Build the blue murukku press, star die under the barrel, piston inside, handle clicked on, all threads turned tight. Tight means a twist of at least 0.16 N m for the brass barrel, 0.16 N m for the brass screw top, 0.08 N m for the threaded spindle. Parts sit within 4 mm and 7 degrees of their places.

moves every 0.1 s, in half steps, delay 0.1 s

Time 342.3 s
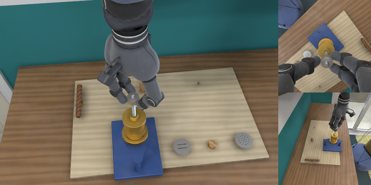C554 R496619337500600500417500555022t500478677i515523678m485523678e605515323

R500502500500406500500t500495500
R500502500500402500500m500501500e483490490
R499500498500402500500
R499498498500402500500e479486488
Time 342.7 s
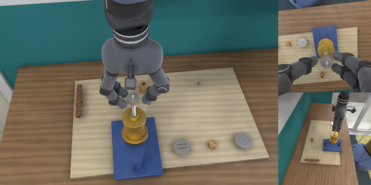C554 R497620338500600500400500491031t500473677i515526678m485527678e605511320

R497500500499400498500
R496500501499400498500e473488487
R496500501498400501500
R497498500500400500500e477486485
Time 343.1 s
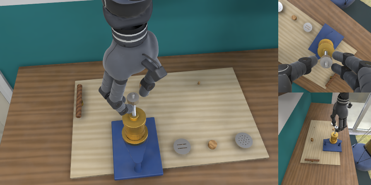C554 R496620338501600500432500427031t500473677i515526678m485526678e603506315

R498500497500398500500
R494500495500396500500e470484482
R495500496500396500500e470484482
R496500498500396500500
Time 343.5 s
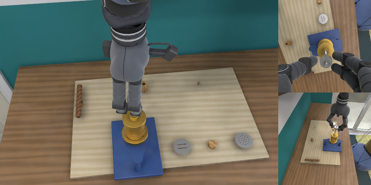C554 R495619339500600500500500400031t500473677i515526678m485526678e601499309

R496500495499396498500e467486482
R496500495499396498500
R495498494500396500500e466484477
R498500494498396501500e469484478
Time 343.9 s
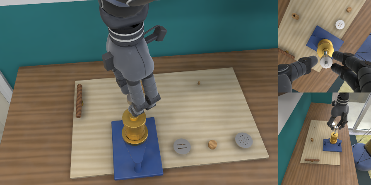C554 R495619338501600500569500428031t500473677i515526678m485526678e597493303

R500500493498396501500
R500502493500396500500
R498500494500392500500e462488475
R498500494497392500500
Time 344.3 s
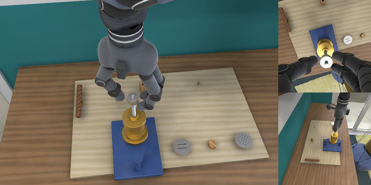C554 R494620338500600500600500496031t500473677i515526678m485526678e594487295

R500498493497392500500e460486472
R503500493500392500500
R503500493500394500500
R504500495498398501500t500502500i500498500m500498500e470502492
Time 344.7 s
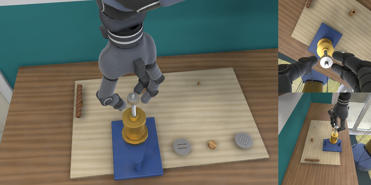C554 R495619337501600500572499569031t500473677i515526678m485526678e589481285

R502500496498410501500t500505500i500494500m500495500e487516519
R502500496500422500500t500505500m500495500e501532546
R500502497500442500500t500505500i500494500m500494500e503538555
R500502497499462498500t500505500i500498500m500494500e499536550
